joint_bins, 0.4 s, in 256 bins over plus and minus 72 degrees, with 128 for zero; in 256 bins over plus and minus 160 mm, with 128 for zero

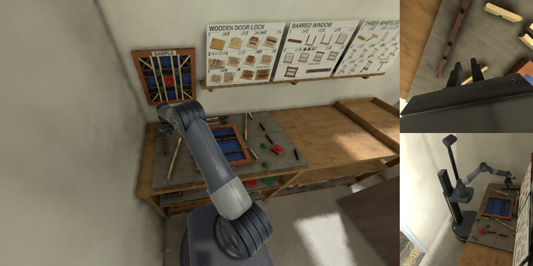R joints -24 65 49 0 62 -25, 632 256 92, 6 2 -100, 76 -65 3, 22. Torso joints 545. Base. Head -8 48. Camera 20 143 769, 66 -10 -74, -15 -99 0

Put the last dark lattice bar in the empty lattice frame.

122 142 100 125 138 192 51 128 128 128 128 128 128
